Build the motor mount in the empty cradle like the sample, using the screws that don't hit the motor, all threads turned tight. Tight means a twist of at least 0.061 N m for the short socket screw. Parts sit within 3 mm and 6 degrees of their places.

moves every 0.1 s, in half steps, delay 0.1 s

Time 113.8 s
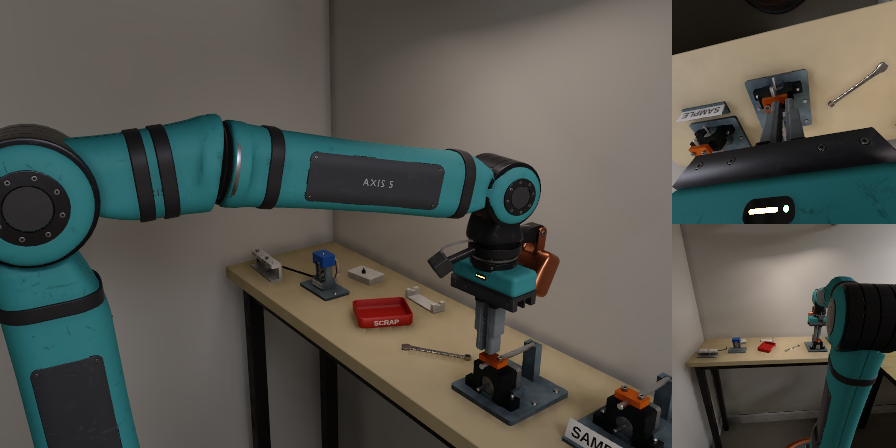C518 R553612450500600500449500586006

R498498499500644500500
R498498500500644500500
R498498500500644500500
R496498499500644500500
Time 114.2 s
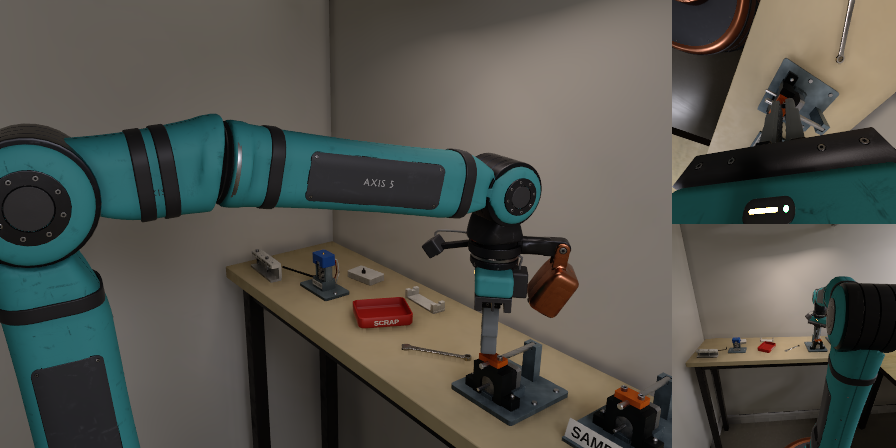C518 R553612450500600500540500592006

R497498499500644500500
R497498500500644500500
R497498500500642500500
R497498498500642500500
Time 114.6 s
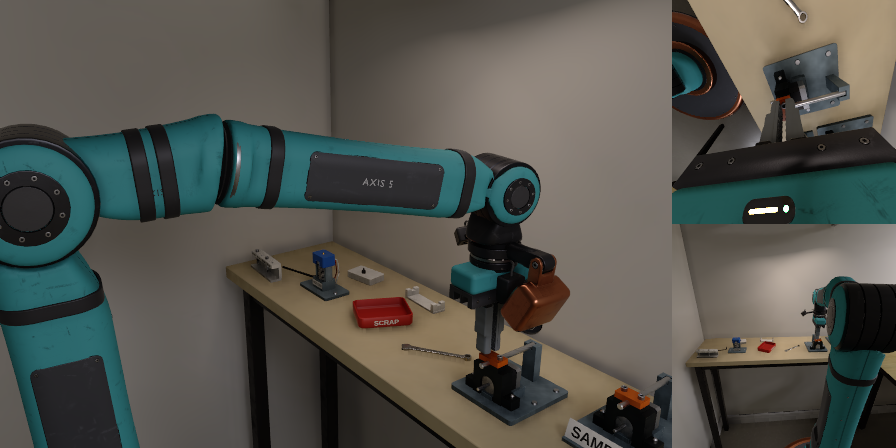C518 R553612450500600500591500541006

R496498499502644501500
R498498498502644500500
R498498498502644502500
R497498499501636502500
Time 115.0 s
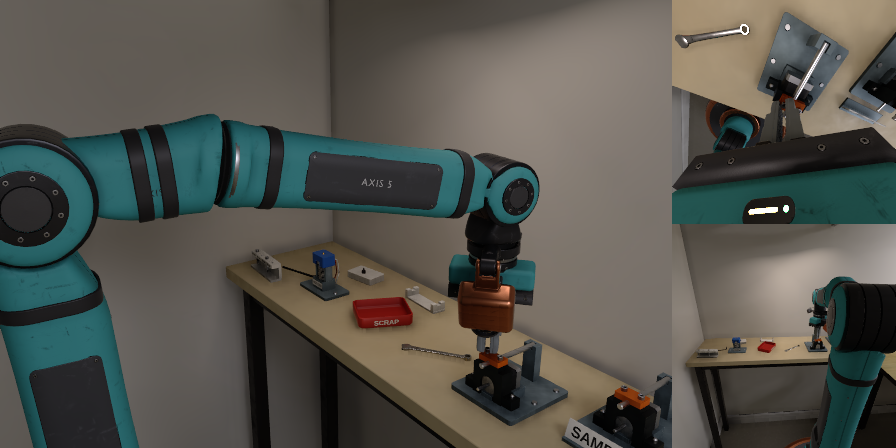C518 R553612450501600500587500451006

R497498499501598502500
R497498500500552500500
hold
R498498499500504500500
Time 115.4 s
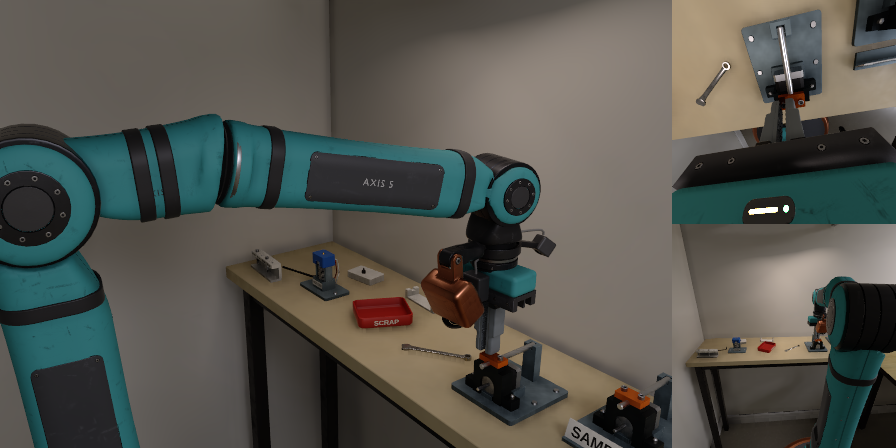C518 R553612450500600500559500420006

hold
hold
hold
R498498499500500500510
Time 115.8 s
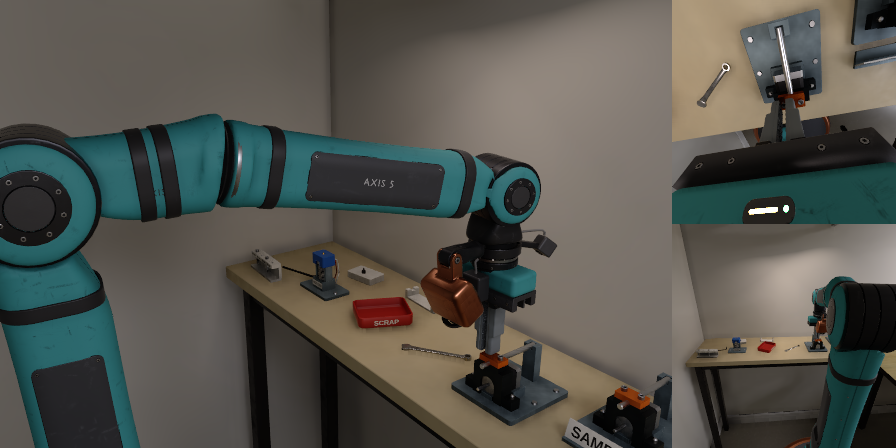C518 R553612450500600500559500419006

R497496498500500500505
hold
R497496498
R498498499501474498500
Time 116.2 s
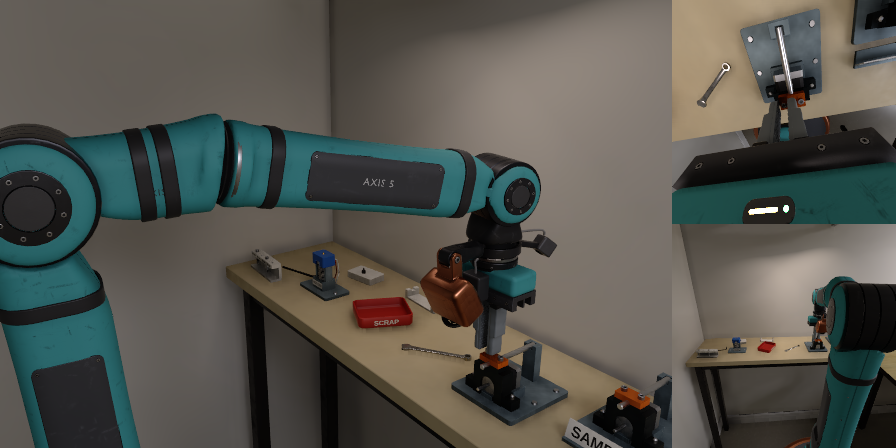C518 R553612450500600500559500419011

R498498499501430498500
R498498499500388500500
R499498499500366500500
R499498498500358500500
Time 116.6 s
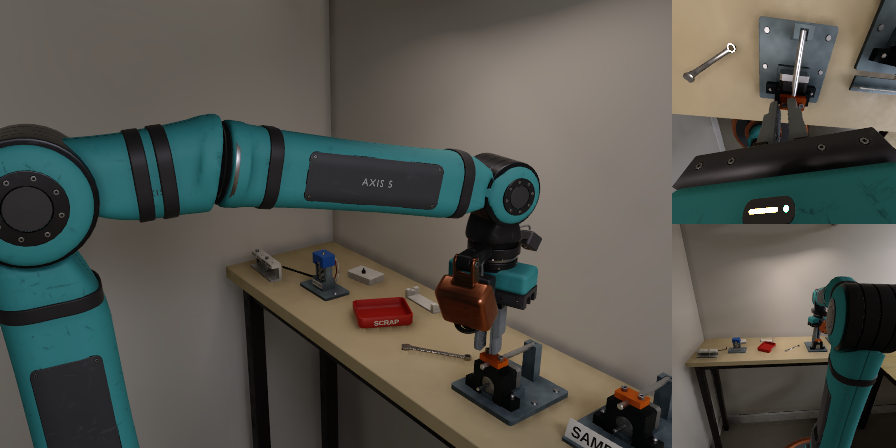C518 R553612450500600500586500449011

R497498499500356500500
R498496499500356500500
R498496498500356500500
R498498498500356500500
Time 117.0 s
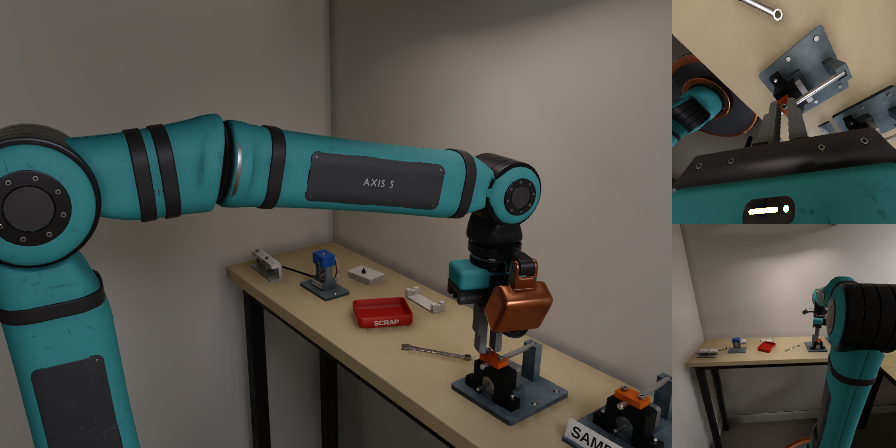C518 R553612451500600500592500539011

R496498498501356498500
R497498498501356498500
R496496498501356499500
R499498498500356500500
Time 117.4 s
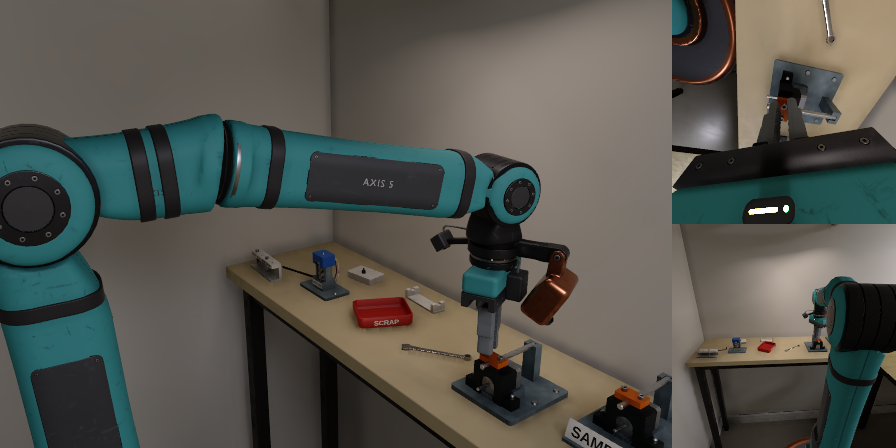C518 R553612450500600500533500595011

R497498499500356500500
R498498498500356500500
R498498498500356500500
R499496498500356500500
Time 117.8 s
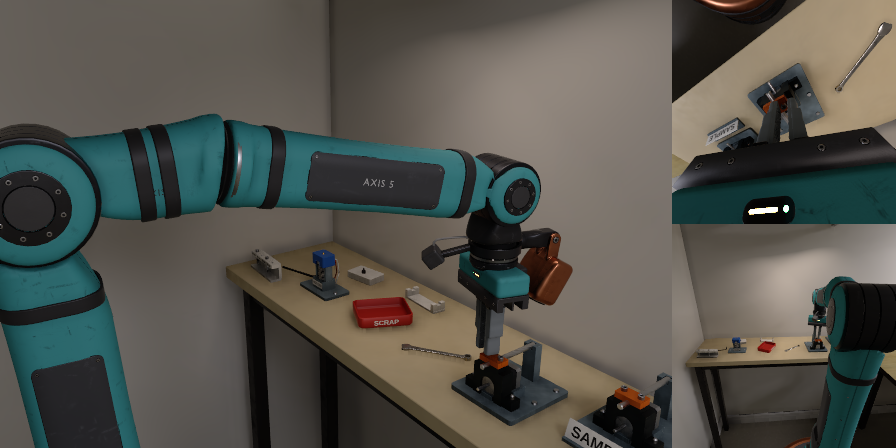C518 R553612451500600500461500592011

R498498499500356500500
R498498499500356500500
R499498498502356499500
R499498498500356500500
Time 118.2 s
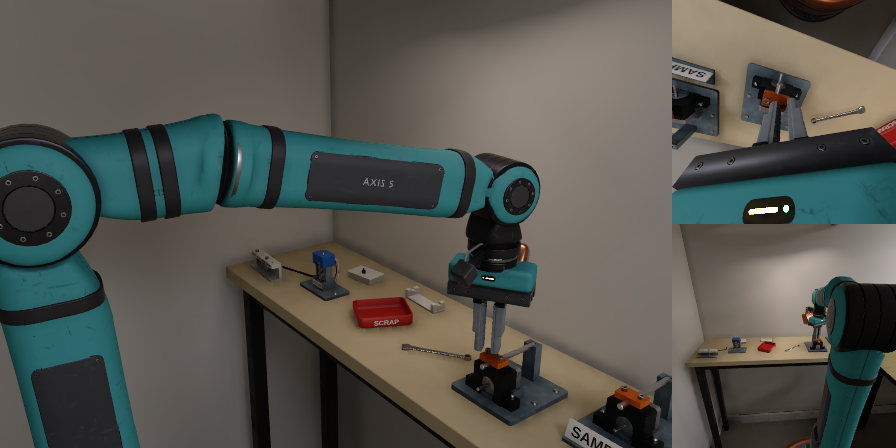C518 R553612451500600500403500523011

R498496499500356500500
R498498498500356500500
R498498498500356500500
R499498497500356500500
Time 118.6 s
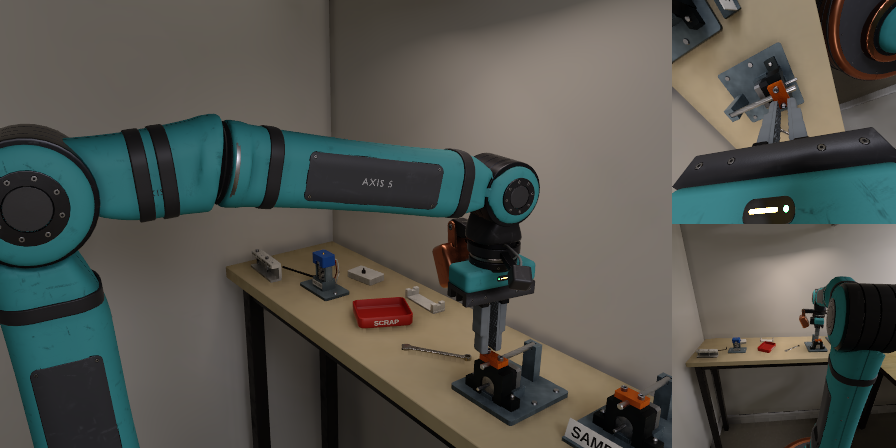C518 R553612450500600500418500443011

R498496499500356500500
R497496500499358501500
R497498499498358501500
R497498499500382500500
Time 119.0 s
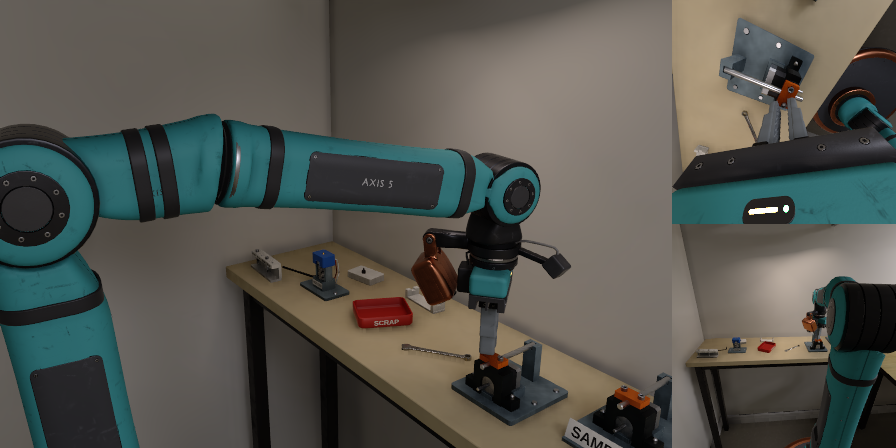C518 R553612451500600500477500403011

R498500498500424500500
R498498498500492500488
R498500498500560500500
R498498498500612500500
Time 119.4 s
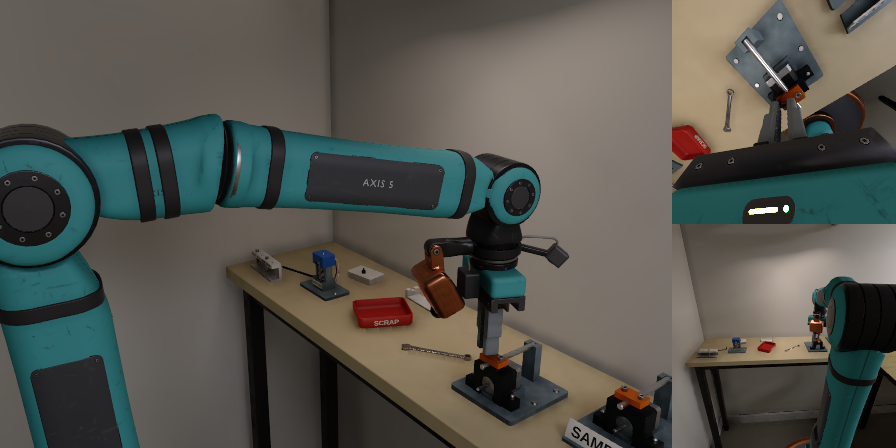C518 R553613451500600500514500401007

R498498498500636500500
R498498498500644500500
R497498499500644500500
R497498499500644500500
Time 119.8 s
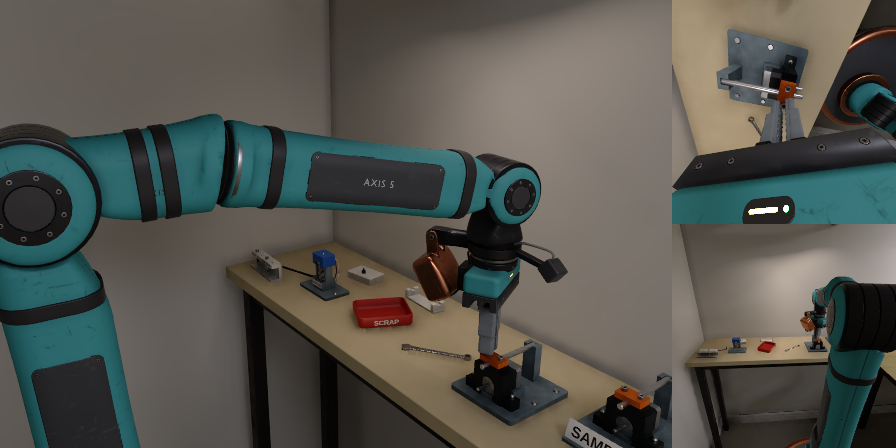C518 R553613451500600500433500425006

R496498498500644500500
R497498498501644498500
R496498498501644498500
R497498497500644500500
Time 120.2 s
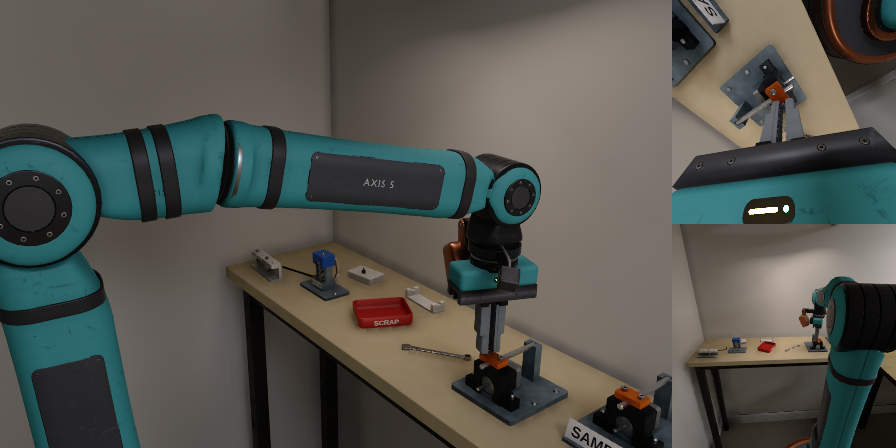C518 R553613451500600500401500489006

R498498498500644500500
R498498498500644500500
R497498499500644500500
R497498500500644500500
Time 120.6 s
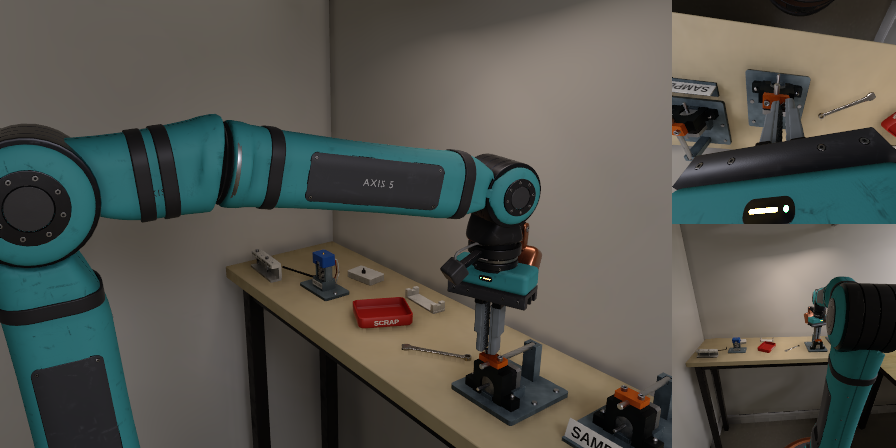C518 R553613450500600500425500566006

R497498497500644500500
R497498498500644500500
R496498499500644500500
R498498500500644500500
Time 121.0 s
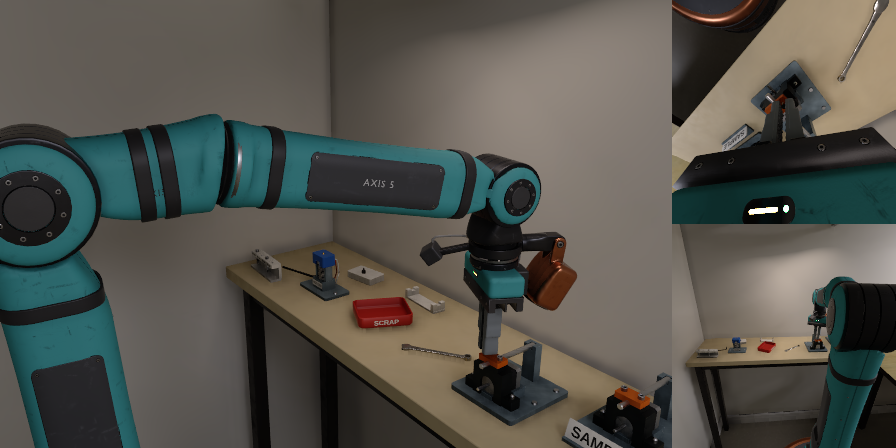C518 R553613450500600500499500600006

R498498500500644500500
R497498499500644500500
R497498499500644500500
R497498497500644500500
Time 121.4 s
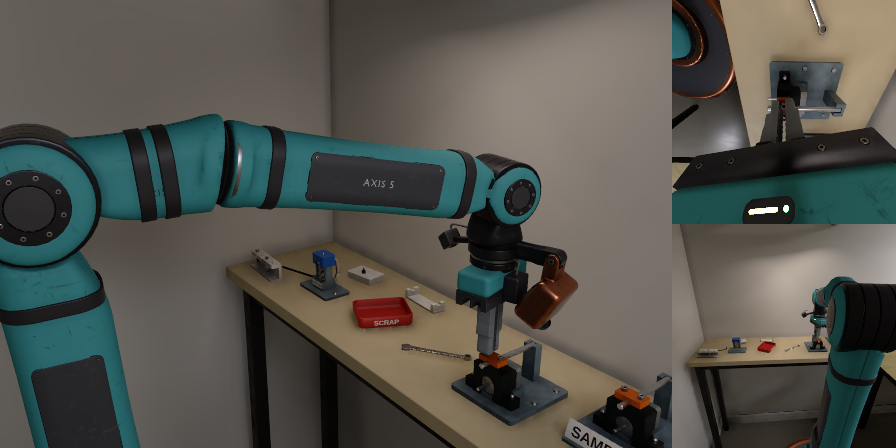C518 R553613451500600500574500568006

R498498499500644500500
R498498499500644500500
R498498500500644500500
R498498498500642500500
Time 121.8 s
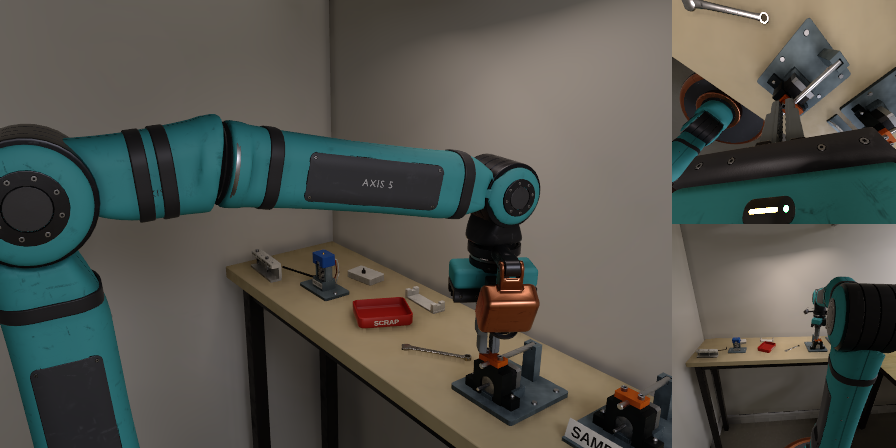C518 R553613451500600500600500491006

R498498498500642502500
R497498497501618502500
R497498500501576502500
hold
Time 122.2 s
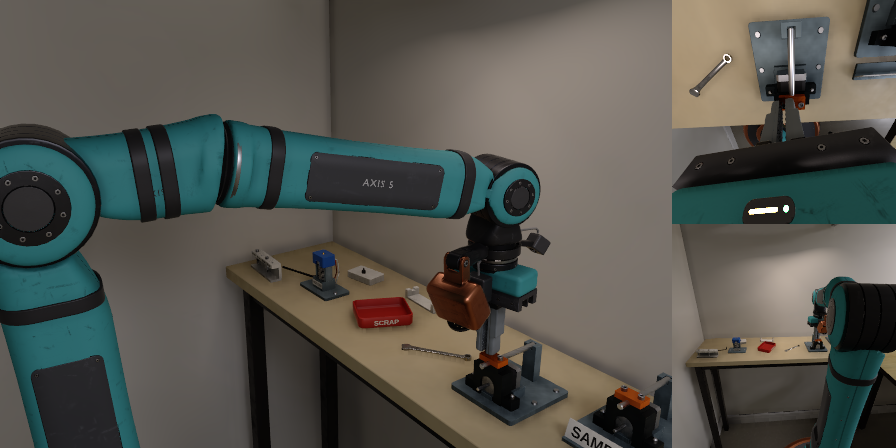C518 R553613451500600500565500424006

hold
hold
R497496498
R497496498500500500510
R497496498500500500505
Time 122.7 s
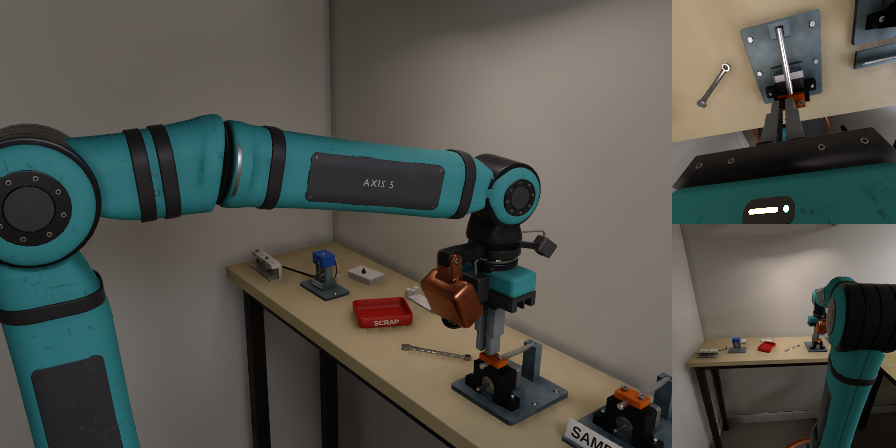C518 R553613450500600500559500419010

hold
R498498499
R498498499500492500500
R498498499500452500500
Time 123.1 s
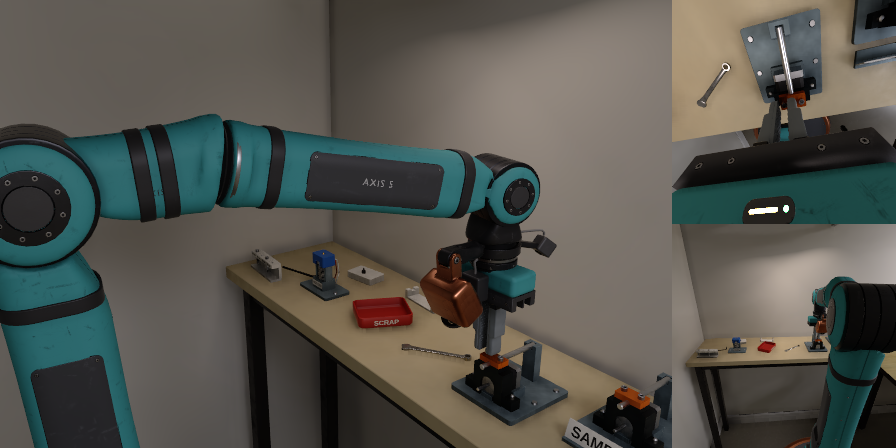C518 R553613451500600500559500419011

R498498499500408500500
R498498499500374500500
R499498499500360500500
R498496497500356500500
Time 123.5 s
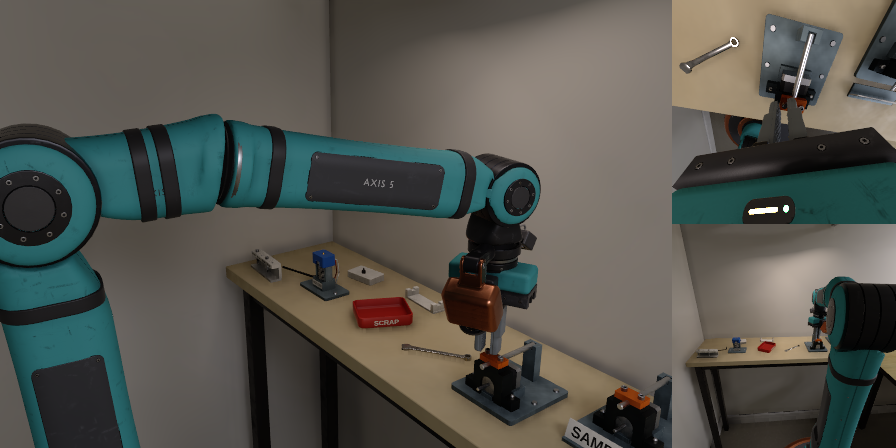C518 R553613451500600500591500458011

R497496499500356500500
R498496498500356500500
R498498500500356500500
R499498498500356500500
